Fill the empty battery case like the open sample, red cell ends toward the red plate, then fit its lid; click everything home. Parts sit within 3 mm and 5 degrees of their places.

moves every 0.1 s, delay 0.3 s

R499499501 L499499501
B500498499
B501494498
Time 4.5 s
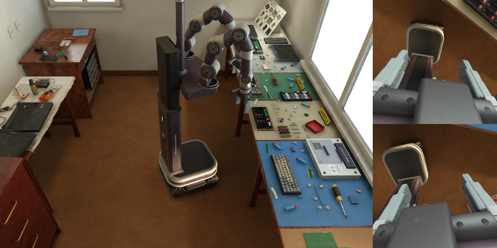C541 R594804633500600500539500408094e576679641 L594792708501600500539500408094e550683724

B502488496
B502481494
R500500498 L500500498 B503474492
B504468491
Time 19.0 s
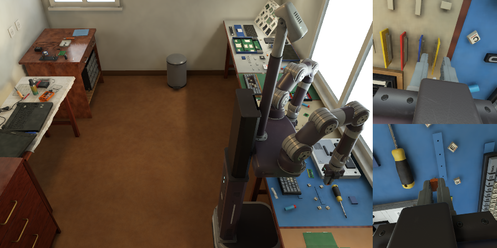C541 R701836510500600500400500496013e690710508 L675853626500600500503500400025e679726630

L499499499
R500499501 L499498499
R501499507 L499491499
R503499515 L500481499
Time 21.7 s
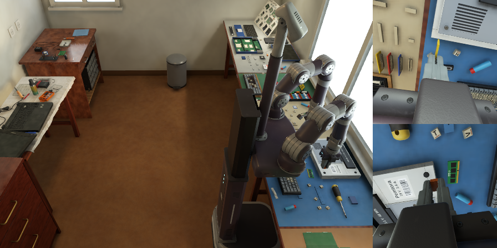C541 R706837540499600500400499496013e684714527 L699833610500600499504500400002e685707606

B438500499
B439500500
B443500500
B451501500
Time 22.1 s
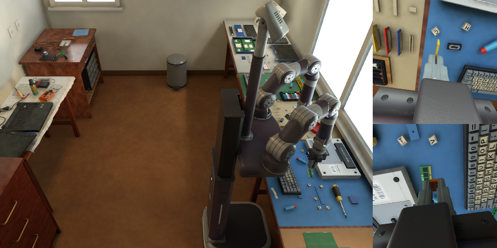C541 R684836539500600500400500496013e663713526 L677832610501600500504500400002e665706605

R500500499 B462501500
B475500500
hold
B498504500
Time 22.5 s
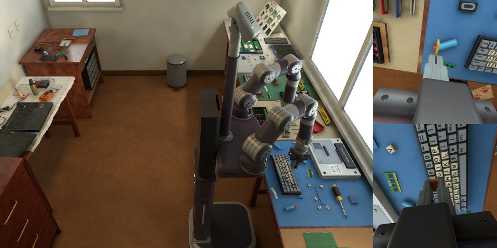C541 R660836538500600500400500497013e639714525 L653832609501600500503500400002e641707605

B501511500
B500520500
B499528500
B497536500
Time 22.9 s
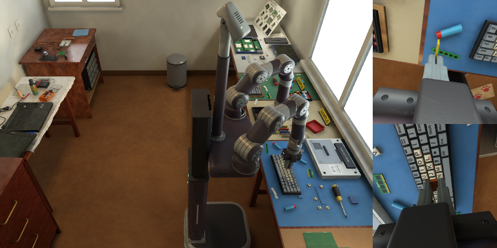C541 R654836538500600500400500496013e633714526 L647832609501600500503500400002e635707605

B497543500
B497549500
B497555500
B497560500
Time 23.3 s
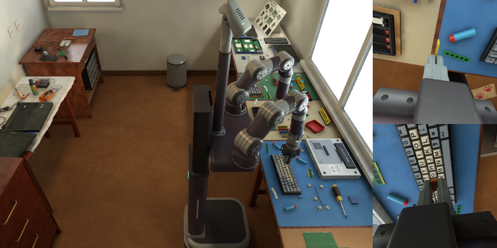C541 R654836549500600500400500497013e632714537 L647832620500600500503500400002e634707616

B497564500
B497567500
B497570500
B496572500
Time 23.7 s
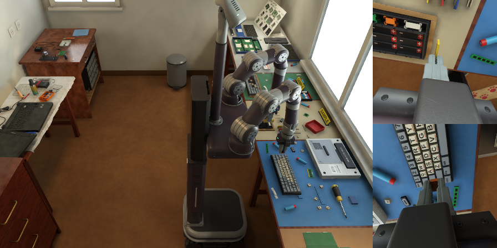C541 R652836571500600500400500497013e630714559 L645832642500600500503500400002e632707639

B496571500
B496571500
R499499498 B497570500
B497567500
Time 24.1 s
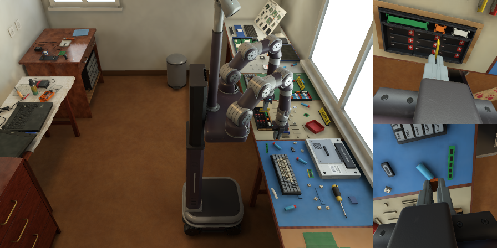C541 R649836601500600500400500497013e628714589 L642832672500600500503500400002e629707668

B497563501
B496559500
B497553500
B497548500
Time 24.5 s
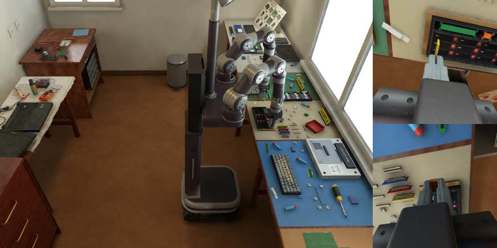C541 R647836631500600499400500497013e625714618 L640832702500600499503499400002e627707697

B498541500
B498534500
B499526500
B499518500
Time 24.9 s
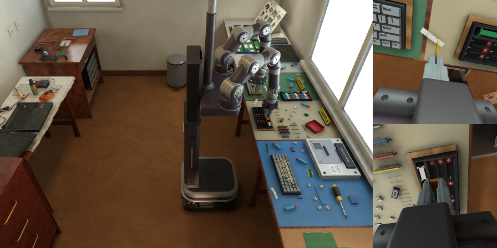C541 R645836654500600499400500496013e623714641 L638832725500600499503499400002e625707720

B500509500
hold
hold
hold
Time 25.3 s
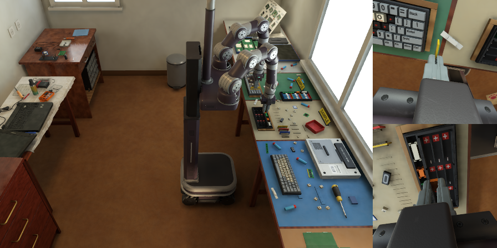C541 R644836666500600499400500496013e622714652 L637833737500600499503499400002e624707732

hold
hold
R506501500
R514504499
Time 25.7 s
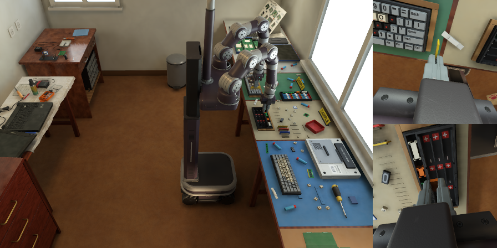C541 R644836665500600500400500497013e623714653 L637832736500600500503500400002e624707732

R519516499
R519527500
R513527500501501499500
R505520500
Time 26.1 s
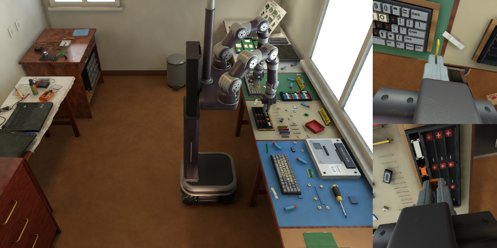C541 R647837666500600500400500496013e624715653 L637832737501600499503499400002e624707733

R500510500
hold
R499499499
hold
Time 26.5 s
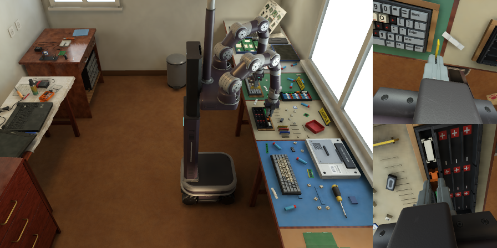C541 R653848666500600500400500497013e628726653 L637833737500600500503500400002e624707733

hold
hold
hold
R500499500
hold
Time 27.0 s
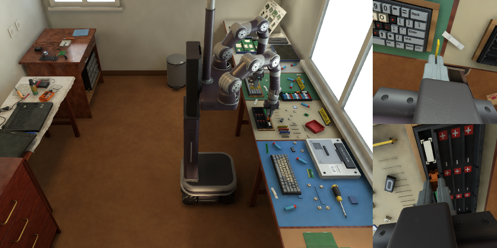C541 R653848666500600500400500497013e629727653 L637832737500600500503500400002e624707733

hold
hold
R499504498
R499509497
R499510497
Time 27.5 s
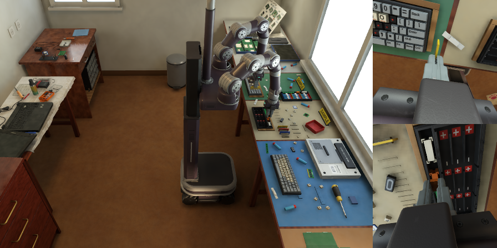C541 R653848666500600500400500497013e629727653 L637832737500600500503500400002e624707733

R499508498
R499508499
R499508500
R499509500
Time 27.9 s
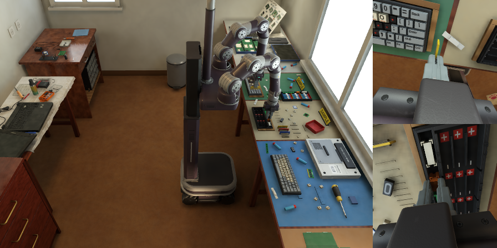C541 R653852666500600500400500497013e629729653 L637832737500600500503500400002e624707733

R499511499500500500500
hold
hold
R499507499
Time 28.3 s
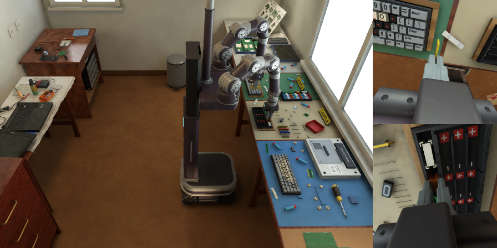C541 R653853666501600500400501497013e630731654 L636832737501600500503500400002e624707733

R499502499
R499500499
R499499499500500500510
R499499500500500500507
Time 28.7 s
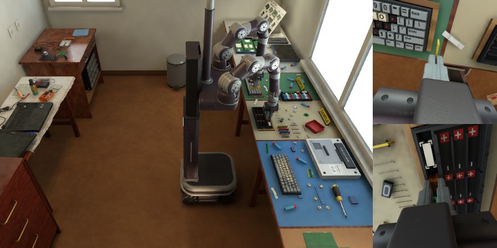C541 R653853666500600500400500497013e630731654 L637833737501600500503500400002e624707733

hold
R499498499
hold
hold
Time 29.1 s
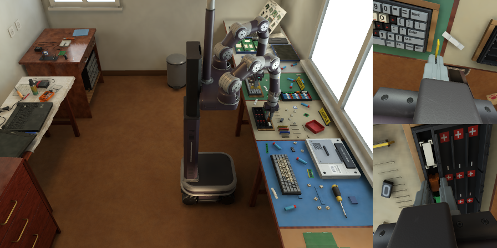C541 R653853666500600500400500497020e629731654 L637832737500600500503500400002e624707733

hold
R499491499500500500506
R499481497 L499499497
R497470485500501500500 L499499489
R494465470500502500500 L500499477
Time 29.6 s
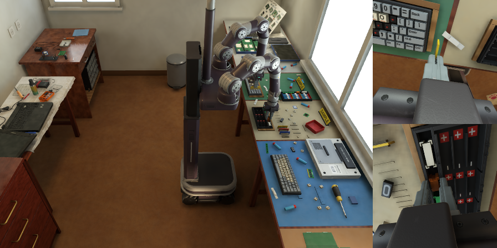C541 R653853666500600500400500497020e629731654 L637832737500600500503500400002e624707733

R492472454500502500500 L501499459
R490485443500503500500 L502498444
R489494437500503500500 L504498436
R488498437499503500500 L505498434
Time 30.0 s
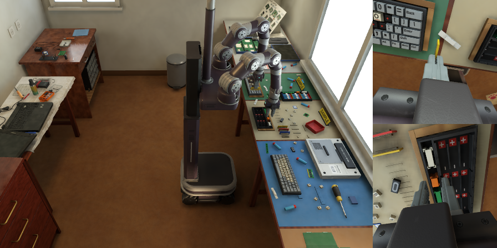C541 R652842660500600500400500498026e628719649 L637833733500600500504500400002e625706729

R488499437499504501500 L505498434
R488500439499504501500 L505498435500501500500
R489500445500503500500 L505499440
R490500451500502500500 L505501446
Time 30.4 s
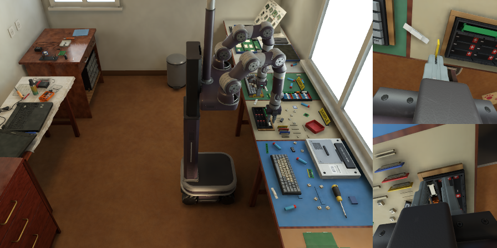C541 R648838635501600500400501502026e630713632 L638833707501600500504500400002e629706708

R492499454500502500500e492501461 L505504450e499502478
R492499451500503500500 L505514449
R491499450500503500500e483502459 L505522452
R492500460500502500500 L504522468
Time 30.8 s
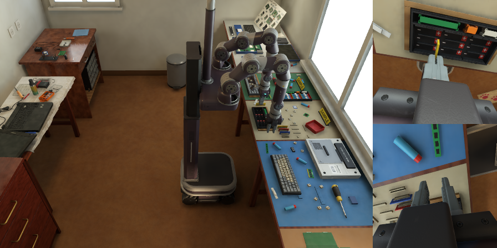C541 R643838612500600500400500507026e632712614 L639834682501600500503500400002e630707686

R495499475 L503517486
R497499489 L500511497
L499506501
hold
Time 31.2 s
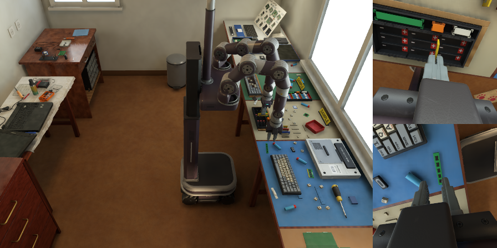C541 R639838593500600501401500511026e626712598 L640841664500600501503501400001e629716672

hold
hold
L499501501
L498503502
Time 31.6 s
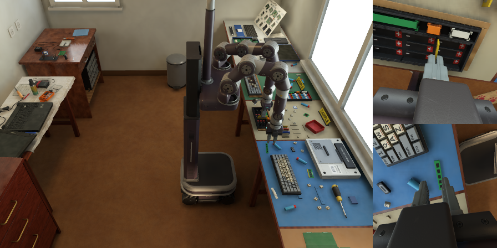C541 R639838590500600500401500511026e626712596 L641845663500600500503500400001e629719670

L497504502
L498505501
L499505501
L499505501
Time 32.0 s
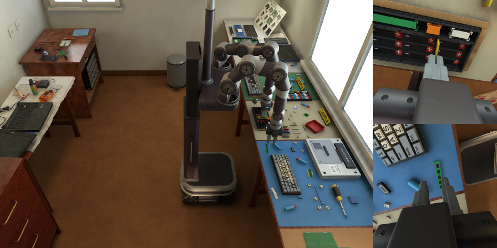C541 R639838590500600500401500511026e626712596 L640845663500600500503500400001e629720670

L499504501
L499503501
L499502501
L499502501
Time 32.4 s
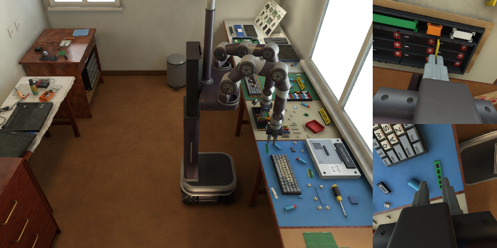C541 R639838590500600500401500511026e626712596 L640848663500600500503500400001e630722670

L499503501
L499504501
L499505501
L499505501
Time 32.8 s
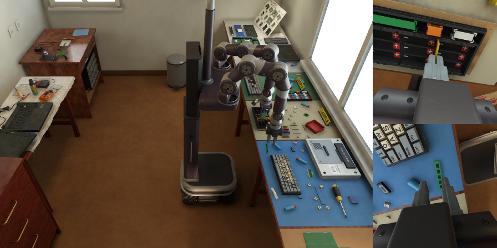C541 R639838590500600500401500511026e626712596 L640849663500600500503500400001e630723670

L499505500
L499505500
L499504501500500500511
hold
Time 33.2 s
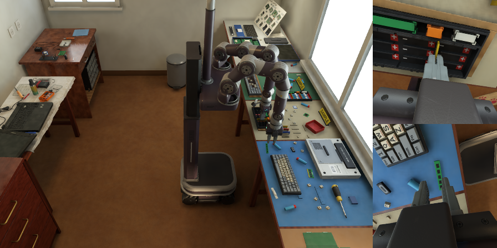C541 R639838590500600500401500511026e626712596 L640852663500600500503500400001e631725669

hold
hold
hold
hold
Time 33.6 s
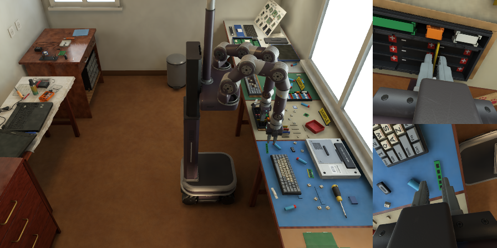C541 R639838590500600500401500511026e626712596 L640853663500600500503500400012e631727669

hold
hold
L499500502
hold
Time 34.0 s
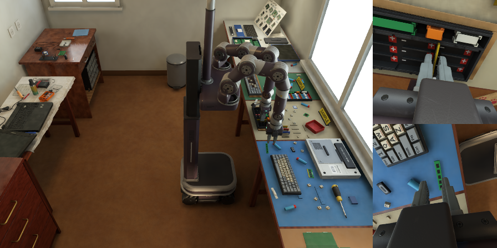C541 R639838590500600500401500511026e626712596 L640853663500600500503500400012e631727669

hold
hold
R498505506500501500500 L499489501500500500512
R496513511 L500478503
R495521512e503522508 L505467516e498486505
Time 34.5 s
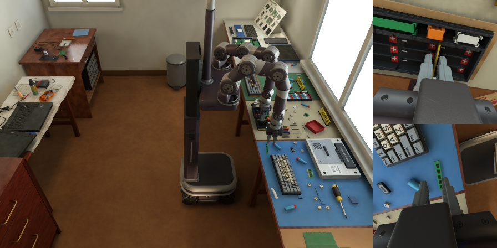C541 R639838590500600500401500511026e626712596 L640854664500600500503500400012e631727669

R496527510e502527507 L510464532e504466531
R497528507e503529504 L516472547e510473543
R498527504e503528501 L520485558e515486551
R500522501e501523500 L522494562e516496554
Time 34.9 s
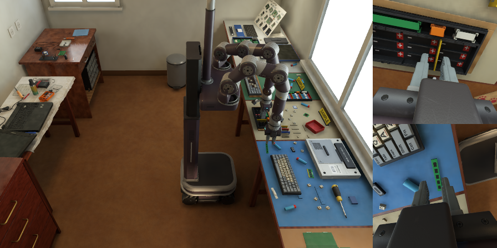C541 R638843593500600500401500512026e627717598 L641846666500600500503500400024e631720672

R500517500e501518499 L522498563
R499509500e501510499 L522500563500500500500
Re501503500 L522500564
L522499564
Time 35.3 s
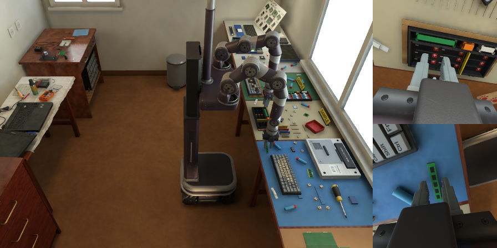C541 R637855595500600500401500512026e628729599 L649838688500600500503500400024e636712692

L521500564
L522500564
L522500563
L522500562
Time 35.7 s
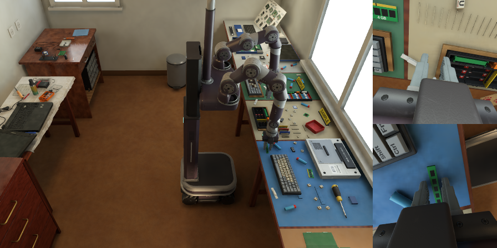C541 R637858595500600500401500512026e628731599 L658838715500600499503499400024e638714714

L520500558
L515499545
L509499530
L505500515
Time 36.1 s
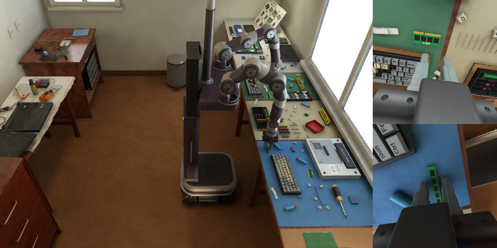C541 R637858595500600500401500512026e628731599 L667838741500600500503500400024e637718732

L501500505500500500500
L500499500
hold
hold
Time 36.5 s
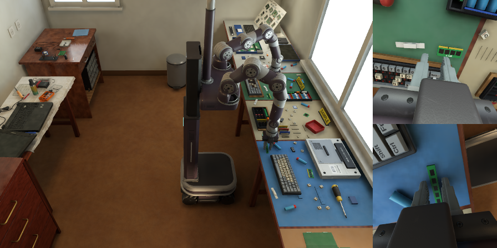C541 R637858595500600500401500512026e628731599 L672838755500600500503500400024e635723740

L499499500
hold
L499499499
hold
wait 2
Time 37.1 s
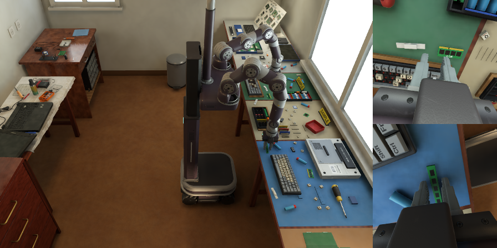C541 R637858595500600500401500512026e628731599 L672838755500600500503500400024e635723740

R500501500
R500503500
R499503500
R499502500500500500474
hold
